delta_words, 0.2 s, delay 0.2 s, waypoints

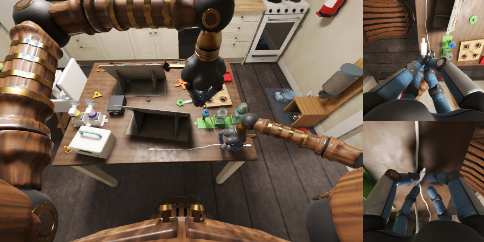R 275 912 405, -18 98 2, -73 -12 -68, 32, tips 0 -26 179, 25 0 178, 0 26 179, -26 0 179. L 62 429 360, -1 100 0, -70 -1 72, 0, tips 0 11 182, 9 0 183, 0 -9 183, -9 1 183. Base. Head 0 57. Camera 940, 0 84 54, 100 0 0

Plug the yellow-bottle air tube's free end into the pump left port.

R down 4 away 2 tipnear 1 cw 3 tipright 1t500500500i500500500m500500500r499496500 L up 2 tipaway 0 close 1t500468478i452500466m500548466r548499466 B500501500 E499500
